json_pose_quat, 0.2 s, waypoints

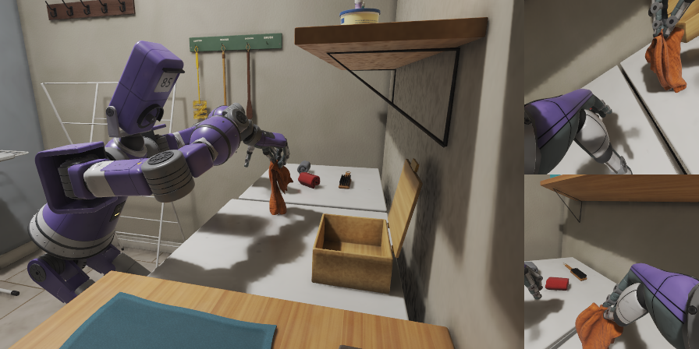R 566 129 185, 10 47 -88, 90 34 29, 0, tips 14 37 124, 22 50 126, 3 49 124, -13 47 122. L 467 314 123, 0 0 -100, -100 -6 0, 96, tips 15 9 124, 21 -101 126, 4 -103 126, -13 -104 121. Base. Camera 739 -929 435, -20 94 -27, 98 21 -1
{"right": {"position": [0.566, 0.129, 0.185], "rotation": [0.089, -0.524, -0.814, -0.233], "gripper": 0.000, "thumb": [0.014, 0.037, 0.124], "index": [0.022, 0.050, 0.126], "middle": [0.003, 0.049, 0.124], "ring": [-0.013, 0.047, 0.122]}, "left": {"position": [0.467, 0.314, 0.123], "rotation": [0.002, -0.727, 0.687, -0.001], "gripper": 0.096, "thumb": [0.015, 0.009, 0.124], "index": [0.021, -0.101, 0.126], "middle": [0.004, -0.103, 0.126], "ring": [-0.013, -0.104, 0.121]}, "base": [0.000, 0.000, 0.000]}

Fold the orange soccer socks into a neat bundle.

{"right": {"position": [0.533, 0.117, 0.168], "rotation": [0.079, -0.519, -0.815, -0.247], "thumb": [0.022, 0.082, 0.098], "index": [0.017, 0.022, 0.109], "middle": [0.005, 0.037, 0.117], "ring": [-0.013, 0.048, 0.122]}, "left": {"index": [0.021, -0.103, 0.126]}}
